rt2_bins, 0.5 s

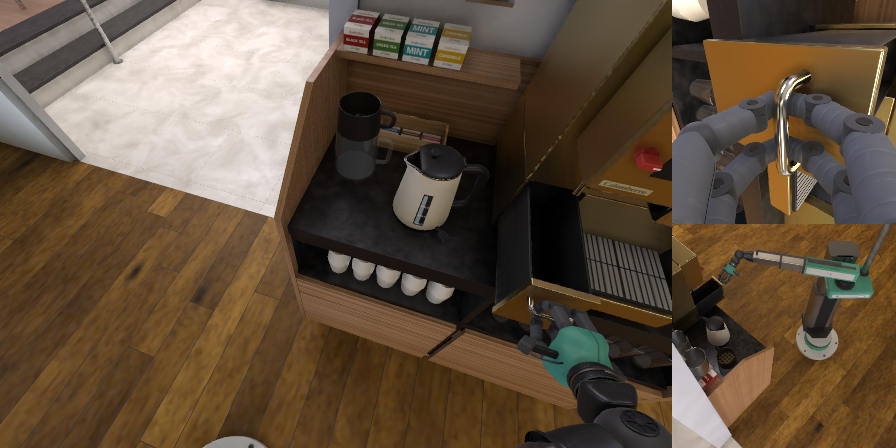R 35 -935 146, 59 -57 -57, 41 -40 82, 0, tips 18 -6 146, 18 3 144, -18 2 144, -18 -3 144. Camera 55 -499 703, 50 -25 -83, -44 -90 1

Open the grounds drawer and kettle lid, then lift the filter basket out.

0 121 134 128 128 128 128 255 128 111 141 128 149 148 128 149 147 128 106 147
